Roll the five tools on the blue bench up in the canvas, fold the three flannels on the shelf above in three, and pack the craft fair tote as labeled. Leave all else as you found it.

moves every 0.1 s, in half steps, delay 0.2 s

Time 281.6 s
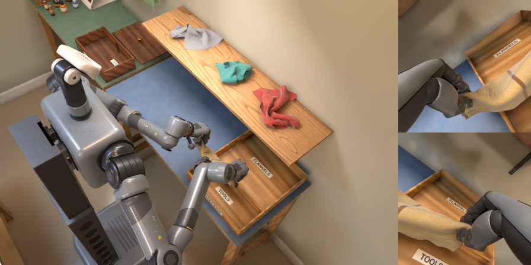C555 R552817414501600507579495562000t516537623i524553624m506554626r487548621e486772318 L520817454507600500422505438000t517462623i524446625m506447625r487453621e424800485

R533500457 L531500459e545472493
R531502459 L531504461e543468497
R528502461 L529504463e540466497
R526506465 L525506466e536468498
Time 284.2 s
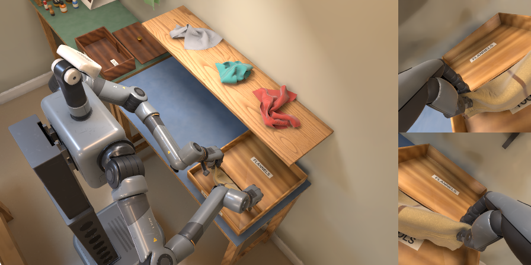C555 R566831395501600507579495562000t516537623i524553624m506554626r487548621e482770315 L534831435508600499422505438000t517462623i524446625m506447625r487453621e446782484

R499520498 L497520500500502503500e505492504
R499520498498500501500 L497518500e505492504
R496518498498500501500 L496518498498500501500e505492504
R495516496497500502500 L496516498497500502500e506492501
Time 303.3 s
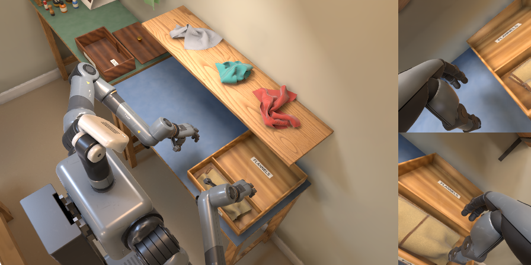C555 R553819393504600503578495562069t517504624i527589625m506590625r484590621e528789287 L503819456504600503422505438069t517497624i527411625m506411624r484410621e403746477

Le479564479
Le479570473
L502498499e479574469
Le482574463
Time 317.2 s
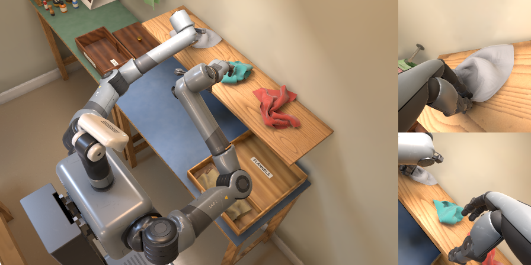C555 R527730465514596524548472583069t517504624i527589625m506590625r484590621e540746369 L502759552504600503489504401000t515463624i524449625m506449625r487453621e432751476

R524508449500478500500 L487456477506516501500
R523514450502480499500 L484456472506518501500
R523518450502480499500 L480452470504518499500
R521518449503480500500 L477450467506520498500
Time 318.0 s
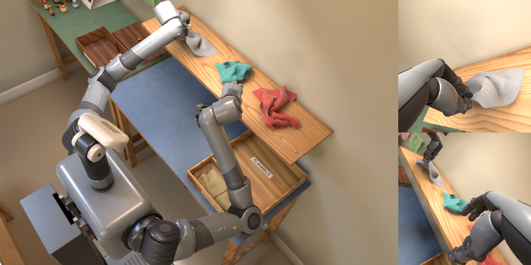C555 R537736442506595531519469593069t517504624i527589625m506590625r484590621e549764345 L494738540508599511462513408000t515463624i524449625m506449625r487453621e419749478

R523522445503478500500 L478448464507522500500
R525522443503478500500 L477446463506522498500
R525524446503480500500 L477448460506522498500
R523526450503482500500 L480454457504522499500
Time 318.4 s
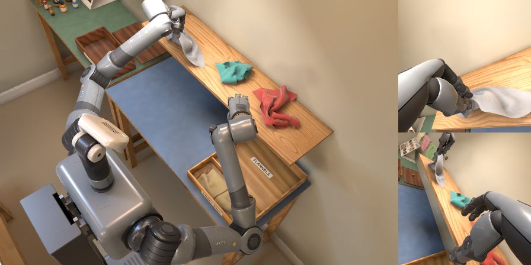C555 R541740431501594533505467594069t517504624i527589625m506590625r484590621e550770336 L490728533510598515450518415000t514463624i524450625m506449625r487453621e414748478

R521534454506484501500 L484460452503522498500
R520540460506488501500 L488462444502524496500
R519544463507490502500 L491466439502526496500
R519546463508490501500 L493466438502526496500
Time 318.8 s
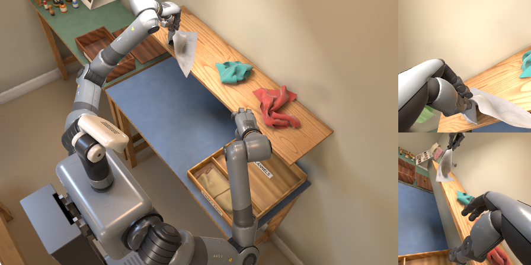C555 R546746421497593537493463593069t517504624i527589625m506590625r484590621e547778325 L487718523515598517437522425000t514463624i524450625m506449625r487453621e410746478

R519548463508490501500 L493468438504524495500e489500498
R518546464508490501500 L493468438504524495500e476486498
R518548464508490501500 L490466434502526496500e479486499
R518548464508490501500 L490466434502526496500e482482499
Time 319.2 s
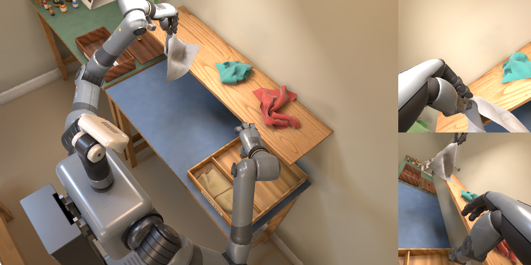C555 R550756413493590542486457589069t517504624i527589625m506590625r484590621e540787315 L485711509521596516425527439000t514463624i524450625m506449625r487453621e409747478

R519548463510490503500 L492470443502524496500e479482499
R521550461508490504500 L496476455503518498500e483486498
R519544468507490502500 L498484471502512499500e497494500
R515534474506492501500 L499492486499506498500
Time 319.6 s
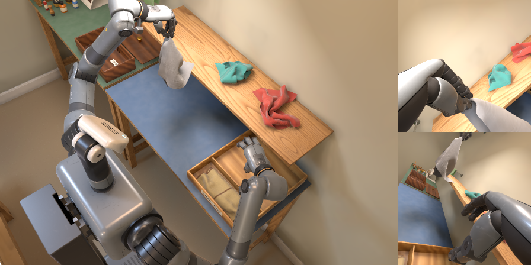C555 R554766406488587548480450584069t517504624i527589625m506590625r484590621e532794307 L484704496526595515416530454000t514463624i524450625m506449625r487453621e404743477

R508522484
R505510494500498500500
R502504499500498500500
hold
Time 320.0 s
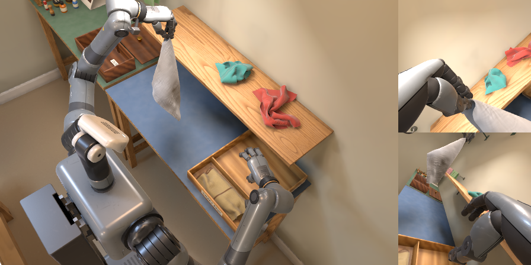C555 R556773401485585551477447582069t517504624i527589625m506590625r484590621e526797303 L484703493528595514415531458000t514463624i524450625m506449625r487453621e403742477

hold
hold
hold
hold
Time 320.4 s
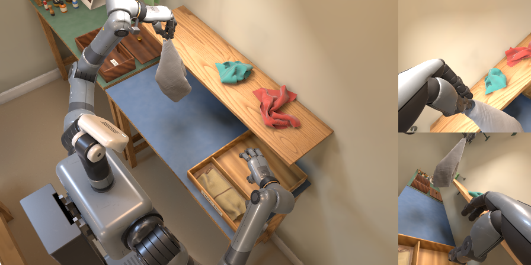C555 R557773401485585551476447581069t517504624i527589625m506590625r484590621e526797303 L484703493528595514415531458000t514463624i524450625m506449625r487453621e403742477

hold
hold
hold
hold
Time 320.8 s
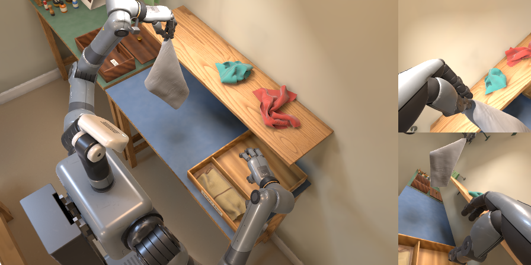C555 R556773401485585551476447581069t517504624i527589625m506590625r484590621e526797303 L484703494528595514415531458000t514463624i524450625m506449625r487453621e403742477

hold
hold
hold
hold
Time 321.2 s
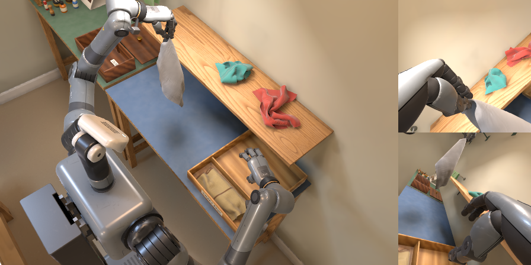C555 R557773401485585551476447581069t517504624i527589625m506590625r484590621e526797303 L484703494528595514415531458000t514463624i524450625m506449625r487453621e403742477

hold
hold
hold
hold
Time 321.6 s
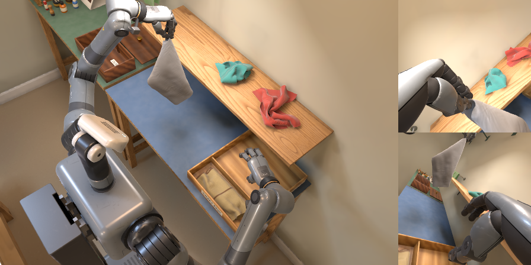C555 R557773401485585551476447581069t517504624i527589625m506590625r484590621e526797303 L484703494528595514415531458000t514463624i524450625m506449625r487453621e403742477

hold
hold
hold
hold
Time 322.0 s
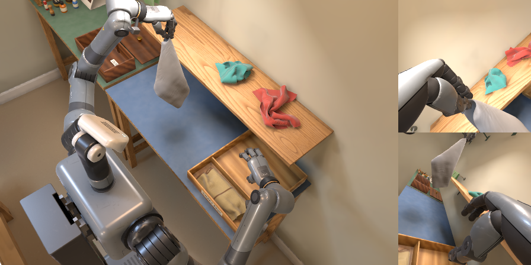C555 R557773401485585551476447581069t517504624i527589625m506590625r484590621e526797303 L484703494528595514415531458000t514463624i524450625m506449625r487453621e403742477

hold
hold
hold
hold
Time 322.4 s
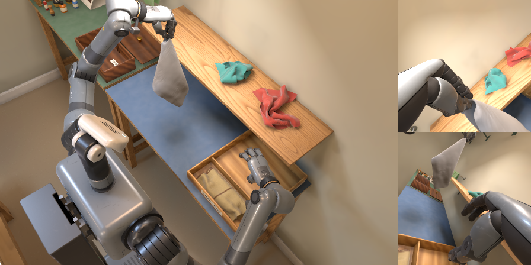C555 R557773401485585551476447581069t517504624i527589625m506590625r484590621e526797303 L484703494528595514415531458000t514463624i524450625m506449625r487453621e403742477

hold
hold
hold
hold
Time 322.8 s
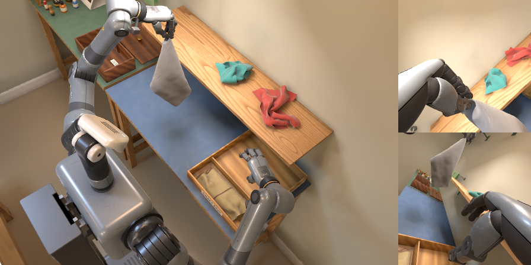C555 R557773401485585551476447581069t517504624i527589625m506590625r484590621e526797303 L484703494528595514415531458000t514463624i524450625m506449625r487453621e403742477

hold
hold
hold
hold
